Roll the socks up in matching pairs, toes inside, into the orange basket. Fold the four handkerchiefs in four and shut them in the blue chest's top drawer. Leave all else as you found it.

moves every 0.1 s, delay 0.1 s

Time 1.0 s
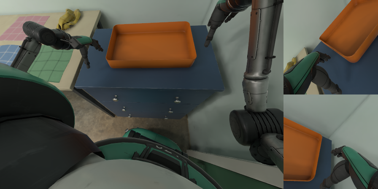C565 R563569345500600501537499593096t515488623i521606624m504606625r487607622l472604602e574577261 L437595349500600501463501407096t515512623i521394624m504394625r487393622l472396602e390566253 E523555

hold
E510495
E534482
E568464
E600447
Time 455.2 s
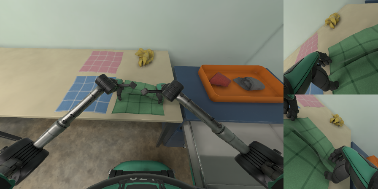C552 R528621339500600502499498600037t515521625i521573625m504573625r488574622l472576610e593591258 L473621348499600502502502400064t515492624i521413625m504413625r487413622l472411609e417589260 E500545

hold
R500503500 L500503500500500500500
R500503500499500500500 Lt500501500
L499504500499500500500
hold
R501503500t500498500
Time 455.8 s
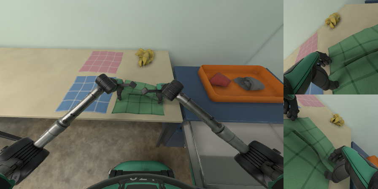C552 R528621339500600501499499600037t515521625i521573625m504573625r488574622l472576610e592591258 L473621348500600502502502400064t515493625i521413625m504413625r487413622l472411609e417589260 E500545

R501504500499501500500 L500503499499501500500
L500504499
R500503500
Ri500501500 Lt500501499
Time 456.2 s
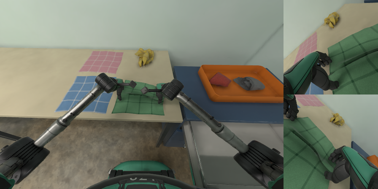C552 R528621339499600500499500600037t515520624i521573625m504573625r488574622l472576610e592591259 L473621348500600500501500400064t515493625i521413625m504414625r487413622l472411609e417589261 E500545

L499504500
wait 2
Rt501496500i500503500m500502500r500502500l500502500 L499503500499500500500i500499501m500499501r500499500l500499500
R500504500499500499500m500503501 L499504500m500498501
Rt501495501i500503501 Lt500501501
R501504501499499499500i500503501 L500505501
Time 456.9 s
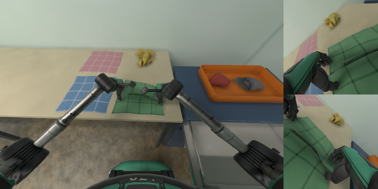C552 R528621339500600500499500600040t515519624i521574625m504574625r487575622l472577610e592591259 L473621348500600501501501400064t515493624i521414626m504414625r487413622l472410609e417589260 E500545

R501504502498499500500t500495500i500506500m501505501r500503500l500503500 Lt500502500i500497500m500496500r500498500l500499500
R501505503t500490500i500513500m501512501r500508500l501506500 Lt500508500i500490500m500490500r500492500l500494498
R500505503t500485499i500520499m501520500r500513500l500513499 L499506501t501512499i500486499m499485499r500490500l500492497
R500505503t500485499i500525498m500527499r500516500l500515497 Lt501511499i500487498m499486499
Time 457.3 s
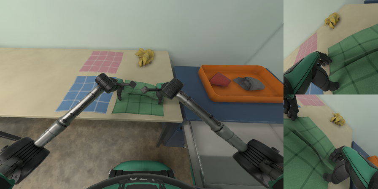C552 R528621340500600499498501600051t515512625i521579625m504577625r487579622l473581610e592591260 L473621349500600501501501400071t515497624i521410626m504410625r487409622l472408608e417589261 E500545

R500505503t500486499i500525496m500530497r500517499l500514495 L499505501t501508499i500492498
R501504503t500486499i500514499m500532496r500514499l500510495 Li500496499m500494500
R501504503499500500500i500503500m500524496r500509500l500508496 L500505502i500502501m500497501
R500503504t500495499i500497502r500506500 Lt500498501i500505501m500499501r500501500l500501500
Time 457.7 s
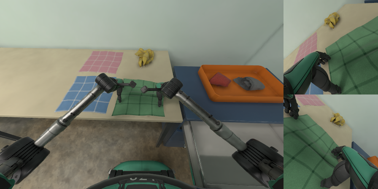C552 R528621340500600499499501600096t515493624i521609622m505612623r487600621l473597606e591591260 L473622349500600501501501400095t515508623i521397624m503398624r487402622l472402606e418589261 E500545

R500503503t500498499i500496501m500493502r500504500l499505497 L499505501t500490502i500507502m501503501r500504500l500503501
R500504503t500499500m500485505 Lt500483503i500508502m501505501
R500504503i500497501m499486504 L499505501t500477502i500510502m500507501
R500504503m499490503
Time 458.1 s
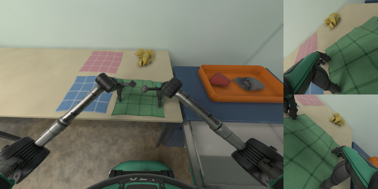C552 R528621342500600500499500600096t515487623i521607623m505616623r487607622l473602604e591591260 L473622349500600501501501400087t515504625i521403626m504400625r487406622l472405606e418589261 E500545

R500505503m500490503 L500506501i500506500m500504500l500501501
R500506503i501500500m500490502 L499506501t501494500r500502500l500502501
R500506502m500490502 L499506501t501499500i500502500m500501500r500504500l500503501
R500506502m500490502 L499505501t501501500i500501500r500504500l500503501
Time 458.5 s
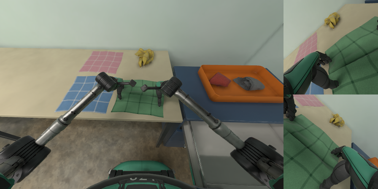C552 R528621344500600501498499600096t515487623i521604624m504610624r487607622l473601604e590591261 L473621350500600500501500400068t514491626i521409626m504406626r487407622l472406607e418589262 E500545

R501506502t500501500i500501500 L499505502t501502499i500500499
R501506502m500491503 Lt501503499i500499499
R501506502 Lr500501500l500501501
R501506502 Lt501500500i500501500m500501500r500503500l500503501
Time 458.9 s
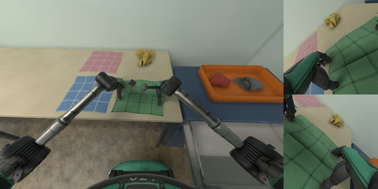C552 R528621345500600501498499600096t515488623i521606624m504606625r487607622l473601604e590590262 L473621350500600501501501400070t515493625i521410626m504407625r487410622l472408608e418589262 E500545

R501506502 L500505501m500502500r500504500
R500506502m501496502 L500505502t500501500i500501500l500502500
R500506502498500500500
R501506502m501499501
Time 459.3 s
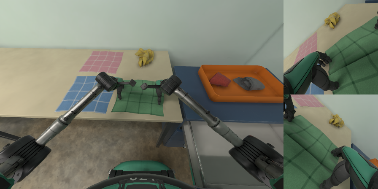C552 R528621346500600501498499600096t515488623i521606624m504602626r487607622l473601604e590590263 L473621351500600501501501400070t515495625i521410626m504408625r487414622l473415610e418589262 E500545

R501506503497500500500m501501501 L499505501
R500506504m501502500 Ll499497499
R500505503m500504500 L499505502
Rm500506500
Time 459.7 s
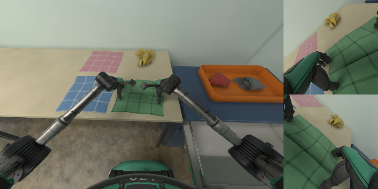C552 R528621347501600502499498600096t515488623i521606624m504600626r487607622l473601604e589590263 L473621351500600501501501400070t514495625i521411626m504409625r487414622l473416611e418589262 E500545

Rm500506500
R500505501m500505500
Rm500504500
hold
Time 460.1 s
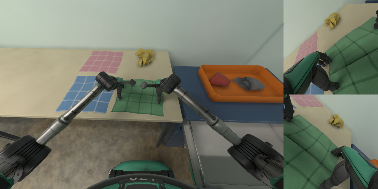C552 R528621347501600501499499600096t515488623i521606624m504606626r487607622l473601604e589590263 L473621351500600501501501400070t515496625i521411626m504410625r487414622l473416611e418589262 E500545

hold
hold
hold
Rm500499500
hold
hold
hold
hold
Rm500498501
hold
hold
hold
Rm500497501
hold
hold
hold
Rm500497501
hold
Rm500496501
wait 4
Rm500496501
hold
hold
Rm500495502
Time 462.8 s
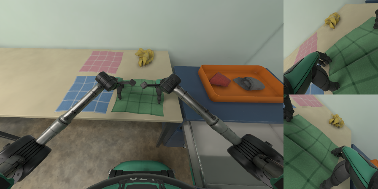C552 R528621347501600501498499600096t515488623i521606624m504607625r487607622l472603603e589590264 L473621351500600501501501400070t515496625i521411626m504410625r487414622l473416611e418589262 E500545

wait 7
Rm500495501
hold
hold
hold
Rm499495500
hold
hold
Rm500496501
hold
hold
hold
hold
Rm501496502
hold
hold
Rm501497501
hold
Lt500501500i500498500m500497500r500498500l499495498
L499504500t500507500i500491500m500491500r500490501l499487496
R500504500 Lt500514499i500485499m500487500r500482500l499481493
R500503500m500498501 L500503500t501514498i500490499m500487500l499484493
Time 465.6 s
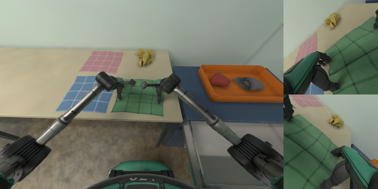C552 R528621347501600501499499600096t515488623i521606624m504606625r487607622l472603603e589590263 L473621351500600501501501400080t514500625i521405626m504405625r487407623l473409609e418589262 E500545

Lt501511498i500491498m500488500r500490499
R500503500499500501500 Li500496499m500490500l500495497
Lt500501500m500493500
Lr500499500
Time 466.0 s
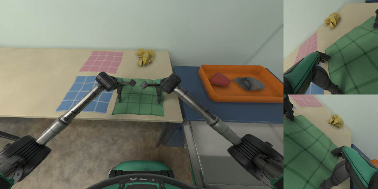C552 R528621347500600501499499600096t515488623i521606624m504605626r487607622l472603603e589590263 L473622351500600501501501400096t515514623i521394624m504393625r487394622l472398604e418589262 E500545

Rm500499500 Lm500498500
R500503500 Lm500499500
Rm501500500 Lm500501500
hold
R500503500499501500500 L499502500499499500500m500502500
Rm500501500
R500502500 Lm500503500
Lm500504501
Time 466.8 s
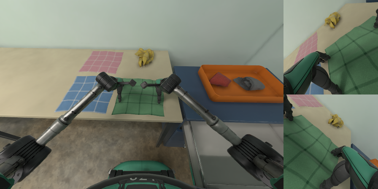C552 R528621347500600502500498600096t515488623i521606624m504605625r487607622l472603603e589590263 L473622351500600501502501400096t515513623i521394624m504390624r487393622l473398604e418589262 E500545

R500503500m500501500 L500501500
Rm500502500 Lm499505501
Lm499505501
R500502500 Lm499505501
Rm499501501 Lm500505501
hold
Lm500505501
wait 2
R500499500m500499500 L500498500
R500496500 L500495500
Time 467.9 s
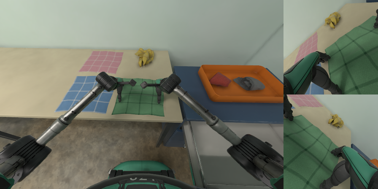C552 R528621348500600502499498600096t515488623i521606624m504607626r487607622l472603603e589590263 L473622351500600501502501400096t515513623i521394624m504394625r487393622l473398603e418589262 E500545

R500493500 L500492501
R500492500t500509502i500498501m500497500r500497500l500497501 L501491500t500497501i500507502m500502500r500503500l499503502
Rt500514502i500492501m500491500r500492500l500493504 L501494500500501500500t500492501i500513501m500507499r500508500l500508504
R501498499t500516501i500489501m500489500r500488500l500490505 L501498500t500489501i500515501m500511499r500512500l500510505
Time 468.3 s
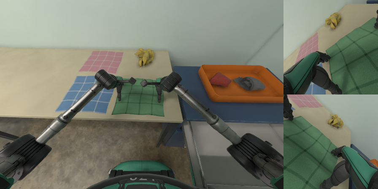C552 R528619347500600501500499600096t515488623i521605624m504606626r487607622l472603603e589590263 L473619350500600500502500400096t515512623i521394624m504397626r487393622l473398604e418589262 E500545

R501499499500501500500t500512500i500488500m500489500r500488500l500489504 L501500500500501500500t500488501i500511500m500511500r500511500l500510504
Rt500510500i500489500m500489500r500488500l500491502 L501500499500501500500t500488500i500511500m500512500r500511500l500511502
R501500500500501500500t500512500i500489500m500488500r500488500l500489501 L501500499500501500500t500488500i500511500m500512500r500512500l500512501
R502500499500501500500t500508500i500488500m500488500r500488500l500488500 L501500500500501500500t500489500i500511500m500512500r500512500l500511500
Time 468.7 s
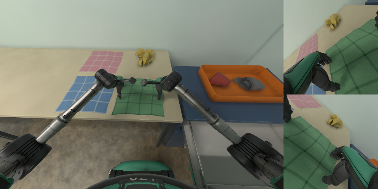C552 R529618347500600501500499600068t515508625i521590626m504591626r487591622l473587609e589590264 L473618350500600500500500400069t515497625i521414626m504412625r487409622l472413610e418588263 E500545

R502500499500501500500i500489500m500488500r500488500l500496500 L501500500500502500500t500489500i500505500m500511500r500512500l500503500
R501500499500501500500t500502500i500495500m500493500r500495500l500496500 Lt500490500i500505500m500505500r500505500l500503500
R501500499500501500500t500502500i500495500m500494500r500495500 L500500500500501500500t500498500m500501500r500505500
R501500499500501500500t500503500 L501500500500501500500t501485497i500512498m500505499
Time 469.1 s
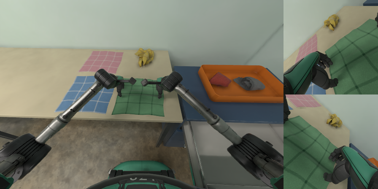C552 R529618347500600501502499600046t515516625i521577626m504577626r487577622l472578609e589590263 L474618350500600500498500400043t515483625i521424626m504425625r487423622l472422610e418588263 E500545

R501500499500501500500t499500500i500499500m500499500 L501500499500501500500t500498500i500502500m500502500r500503500
R501500499500501500500t500507499i500496499m500498499 L501500499500501500500t500489498i500505499m500504499
R501500499500501500500t500502500i500499500m500499500 L501500500500501500500t499505501i500495501m500499501
R501500500500501500500t500505500i500497500m500498500 L501499500500501500500
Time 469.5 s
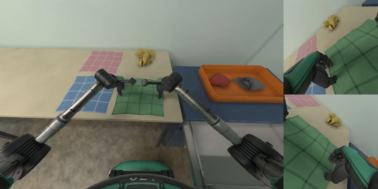C552 R530618347500600501503499600040t515519624i521573625m504574625r487574622l472576609e589590263 L474619350500600500497500400031t516475624i521430625m504428625r487426622l472424610e418588263 E500545

R501499500500501500500t500499500i500501500m500501500 L501499500500501500500
R501499499500501500500m500501500 L500500500500501500500i500499500m500499500
R501499499500501500500i500502500 L500500499500501500500
R501500499500501500500 L501500499500502500500
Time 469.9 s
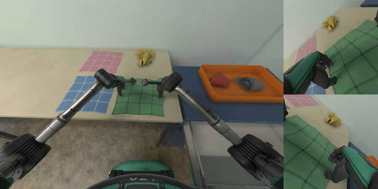C552 R530618346500600501505499600036t515521624i521572625m504573625r487574622l472576609e589590263 L474618350500600500495500400037t515479624i521427626m504427626r487426622l472424610e418588263 E500545

R501500500500501500500
R501500500500501500500 L501500500
R501500499500501500500 L501499500500501499500
R501500499500501500500
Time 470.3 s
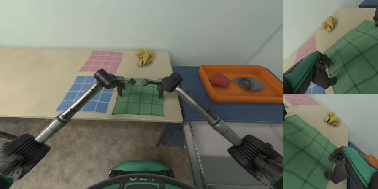C552 R531618346500600501506499600038t515520624i521573625m504574625r487574622l472576609e589590263 L475619350500600500493500400038t515480624i521427626m504427625r487426622l472424610e418588263 E500545

L500500500500501500500
hold
hold
hold
R500502500 L500502500
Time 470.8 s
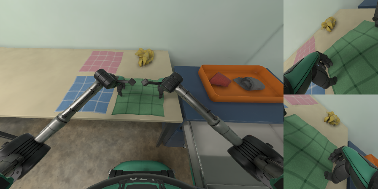C552 R531618346500600501507499600038t515520624i521573625m504574625r487574622l472576609e589590262 L475619350500600500492500400038t515480624i521427626m504427625r487426622l472424610e418588263 E500545

R500505500 L500505499501500500500
R500506499 L500507499
R499505499500501500500 L500506499
R500503500 L500503500
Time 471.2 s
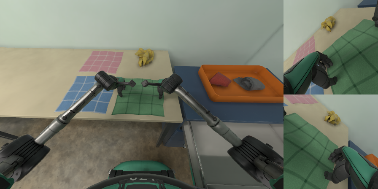C552 R531620346500600500507500600038t515520624i521573625m504574625r487574622l472576609e589591262 L475620350500600501492501400038t515480624i521427626m504427625r487426622l472424610e418588262 E500545

R500502500
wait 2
L500501500
R500503500 L500503500
R500504500 L500504500
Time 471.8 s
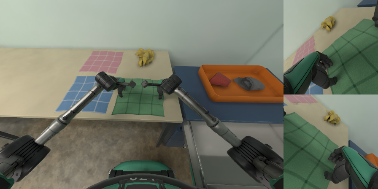C552 R531621346500600501508499600038t515520624i521573625m504573625r487574622l472576609e589591262 L475621350500600501492501400038t515480624i521427626m504427625r487426622l472424610e418589262 E500545

R500505499 L500505500
L500506500
R500506500
Rm501500500
Rt500500501 L500507500t501499500
hold
Rt501500501m500500501
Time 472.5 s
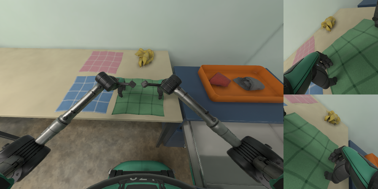C552 R530621347500600501508499600038t514521624i521573625m505573625r487574622l472576609e588591262 L475621351500600502492502400038t515480624i521427625m504427625r487426622l472424610e418589262 E500545

R501507500 L500506500m500499500
hold
Li501499500
hold
Rm499500500
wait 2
Rt502499500
hold
R501507500499500499500 L500507500499499501500t502499501
Rt502499500 L500508501498499501500m500500501
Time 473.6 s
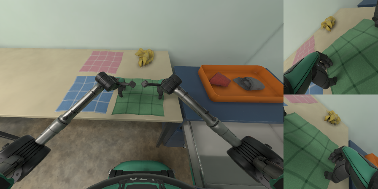C552 R531621347500600501508499600037t515521624i521573625m504573625r487574622l472576609e588591262 L475621351500600501492501400038t515480624i521427625m504426625r487426622l472424610e418589262 E500545

Rm500501501
R500508500 L500508500498500500500i499500500
Rt501498500
hold
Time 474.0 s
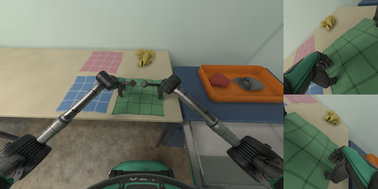C552 R531621347500600501508499600037t515520624i521573625m504573625r487574622l472576609e588591263 L475621351500600500493500400038t515480625i521427625m504427625r487426622l472424610e418589263 E500545

hold
Rt501503500i500497500m500497500r500496500l500497500 Lt501493499i500503500m500504500r500504500l500503500
Rt500504500i500496500m500495500r500495500l500496500 Lt500493499i500504500m500505500r500506500l500504500
Ri500496500r500495500l500496500 Lr500506500l500504500
Rt500504500i500496500m500495500r500495500l500495500 Lt500495500i500504500m500504500r500506500l500504500
R501508500t500504500i500496500m500495500r500495500l500495500 Lm500504500r500506500l500504500
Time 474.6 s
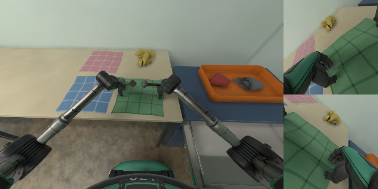C552 R530621347500600501508499600033t515521624i521571625m504568625r487569622l472572609e588591263 L475621351500600500493500400029t515475624i521429625m504431625r487432622l472427610e419589263 E500545

Rt501504500i500496500r500495500l500495500 L500509499t500496500i500504500m500504500r500506500l500505500
Rt501505500i500496500m500495500r500495500l500494500 Lt500495500i500504500m500505500r500506500l500505500
Ri500496500m500495500r500495500l500494500 Lt500495500i500504500m500505500r500506500l500506500
R501507501t500505500i500496500m500495500r500495500l501494500 L500508500t500494499i500504500m500505500r500506500l500506500
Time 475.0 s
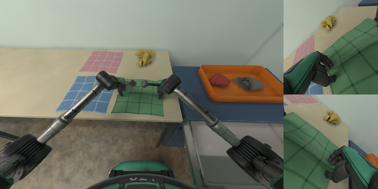C552 R530621347500600501508499600028t515522624i521567625m504564625r487564622l472567610e588591263 L475621351500600500493500400024t515473625i521432625m504435625r487438622l472432610e419589263 E500545

Rt500506500i500496500m500495500r500495500l501494500 Lt501493499i500504500m500505500r500506500l500506500
R501508501t500506500i500496500m500495500r500495500l500494500 Li500504500m500505500r500506500l500506500
Rt500502500i500496500m500495500r500495500l500494500 L499508499t500495500i500504500m500504500r500506500l500506500
Ri500496500m500495500r500494500l500494500 Lt500496500m500504500r500506499l501506500
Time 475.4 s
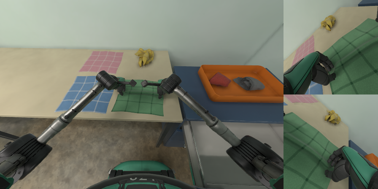C552 R530621347500600500508500600019t515525625i521561625m504557625r487556622l472558610e588591263 L475621351500600500493500400012t515467624i521438625m504442625r487447622l472441610e419589263 E500545

R501507501i500496500m500495500r500494500l500494500 L499509499t500495500i501504500m500505500l501506500
Ri500496500m500495500r500494500l500495499 Lt500495500m500505500l500506499
Ri500496500m500495500 Lt500494500i500504500m500505500
R501508500i500496500m500496500 L500509500t500493499i500504500m500505500
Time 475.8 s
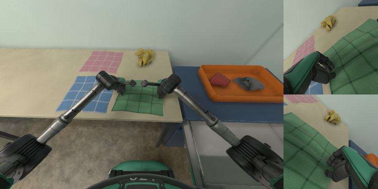C552 R530621347500600500508500600014t515525625i521556625m504551625r487549622l472550609e588591263 L475621351500600500493500400006t515465625i521441625m504446625r487452621l472449609e418589263 E500545

Ri500496500 Lt500492499i500504500m500505500
Ri500495500 L499508500t500491499i500505500m500505500
Ri500495500 Lt500495499i500505500
Rt500506499i500495499 Li500506499m500502499
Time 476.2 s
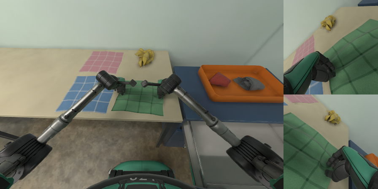C552 R531621347500600500508500600009t515525625i521552626m504547625r487547622l472549609e588591263 L475621351500600499493499400000t515463626i521446626m504451626r487453621l472451609e419589263 E500545

Rt502525493i499490496m501494497 Lt500496498i500507498m500501499
Rt504540484i498483491m501490494 Lt501482494i499507497m501504498
Rt506545477i497480488m502488493 Lt503466485i498515493m501509495
Lt506452472i497522488m501513492
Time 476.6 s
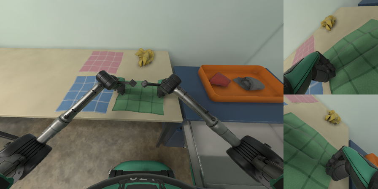C552 R530621346500600500508500600000t515532624i521547624m505546625r487547622l472549609e588591263 L475621351500600499493499400000t515463626i522449625m504452626r487453621l472451609e419589263 E500545

Lt507451470i496523487m502513492
R501508501t506543476i497476487
L500509501
Li497525487
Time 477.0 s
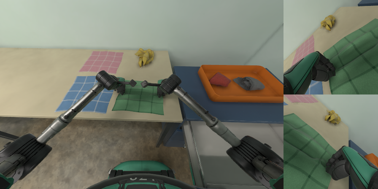C552 R530621347500600500508500600000t516534624i521548625m503546625r487547622l472549609e588591263 L475621351500600499493499400000t516461625i522448626m503453625r487453621l472451609e419589263 E500545

Ri497475486
Rt506544476
hold
L499508500
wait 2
R501504501 L499504501
R501499501 L499500501
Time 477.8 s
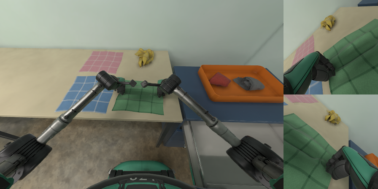C552 R530621346500600500508500600000t516534624i521549625m503546625r487547622l472549609e588591263 L475621351500600500493500400000t515461625i521448626m503454624r487453621l472451609e419589263 E500545

R501495502 L499495501
R501491501 L500491500
R500489500 L500489499
R500489500 L500489499m502511494
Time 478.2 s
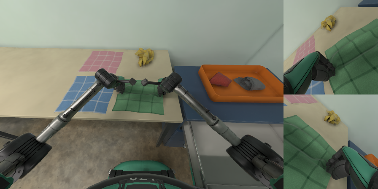C552 R531618346501600500508500600000t516535624i521549625m503547625r487547622l472549609e588591262 L475619350500600499493499400000t515461625i521448626m503454624r487453621l472451609e418588263 E500545

R500489500 L500489500
R500490500 L500489501
R500490500 L500490501
R499490500 L500491500
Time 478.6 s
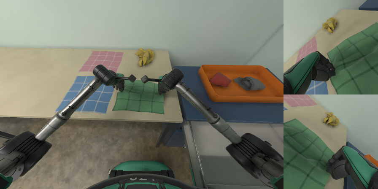C552 R531614346500600500508500600000t516535624i521549625m503547625r487547622l472549609e588590264 L475614350500600499493499400000t516461625i521448626m504454625r487453621l472451609e418587264 E500545

R500493500 L501494499
hold
R500500500 L500500500
hold
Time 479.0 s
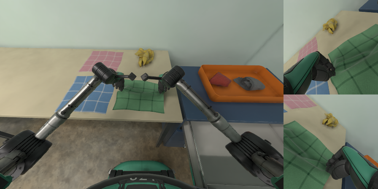C552 R531612346500600500508500600000t516535624i521549625m503547625r487547622l472549609e588589265 L475612350500600499493499400000t516461625i521448626m504454625r487453621l472451609e418587265 E500545

hold
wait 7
R500493500500499500500 L500493499
R500487499 L500486498500499500500
R500483499500498500500 L500483498
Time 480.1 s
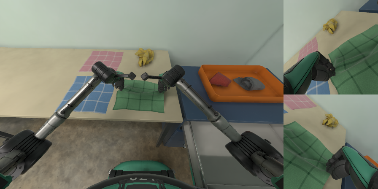C552 R531610346500600500507500600000t516535624i521549625m503547625r487547622l472549609e588589265 L475610350500600499493499400000t516461625i521448626m504454625r487453621l472451609e418587265 E500545

R501484499 L500484497500498500500
R501483500500499500500 L500484497
R500484500499498500500 L499484498501499500500
R500484500 L499484498500499500500
